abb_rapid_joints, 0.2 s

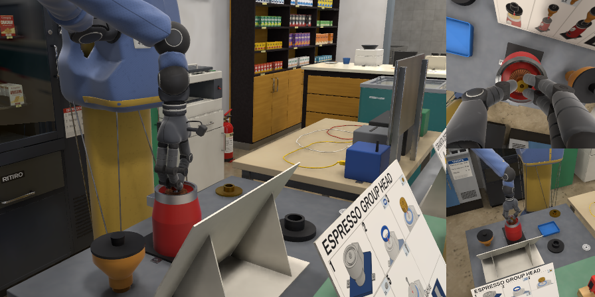R joints 119 44 -140 108 -57 10 -144, 727 -366 194, 0 0 -100, 36 -93 0, 10, tips 0 -18 175, 15 14 177, -15 15 177. Torso joints 734. Base. Camera 1568 -1038 588, -68 68 -28, 71 71 0
MoveAbsJ [118.7,44.5,-139.6,108.1,-57.3,10.4,-143.5], vmax, fine, tool0;
g_MoveTo 9.7;
Set_thumb [0.0,-17.7,174.8];
Set_index [15.2,13.9,177.3];
Set_middle [-15.2,15.0,177.3];
Set_torso [734.1];
Set_base [0.0,0.0,0.0];

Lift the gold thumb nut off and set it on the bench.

MoveAbsJ [118.1,45.4,-137.8,108.1,-58.9,10.2,-146.1], vmax, fine, tool0;
g_MoveTo 0.0;
Set_thumb [0.0,21.1,151.4];
Set_index [15.2,-19.2,159.3];
Set_middle [-15.2,-16.1,161.2];
